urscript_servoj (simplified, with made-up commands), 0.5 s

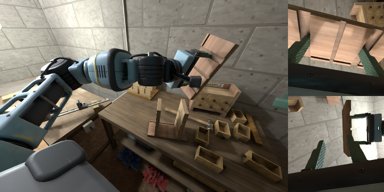R joints 107 65 -58 125 91 -36 10, 508 -147 1197, 56 79 -24, -81 58 2, 44. L joints 129 42 -85 120 31 -52 151, 588 56 1208, 86 -49 -15, -1 28 -96, 100. Torso joints 407. Base. Head 31 35. Camera 189 45 1331, 71 42 -57, 51 -86 0
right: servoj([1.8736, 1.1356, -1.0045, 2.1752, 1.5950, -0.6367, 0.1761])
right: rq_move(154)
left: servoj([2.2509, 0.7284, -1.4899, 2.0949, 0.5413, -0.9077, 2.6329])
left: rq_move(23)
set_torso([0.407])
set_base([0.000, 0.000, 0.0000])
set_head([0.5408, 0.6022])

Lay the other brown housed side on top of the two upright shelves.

right: servoj([1.7168, 0.8550, -0.9519, 2.1078, 0.9191, -0.4635, 0.6576])
left: servoj([2.0598, 0.5038, -1.2552, 2.0297, 0.3414, -1.1538, 2.7113])
left: rq_move(47)
set_base([0.000, 0.000, -0.0001])
set_head([0.5396, 0.6021])
